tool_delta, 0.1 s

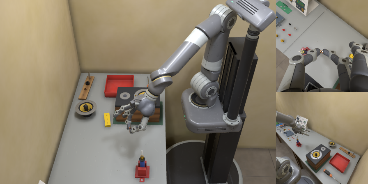R -53 1089 991, -50 83 -26, -55 -7 83, 4, tips 0 -16 175, 30 95 176, 0 11 178, -30 95 176. Base. Camera 1331, -1 66 75, 100 2 0

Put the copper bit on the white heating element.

R509451489508501491496t500506497i500500500m500489496r500500500 B500500500
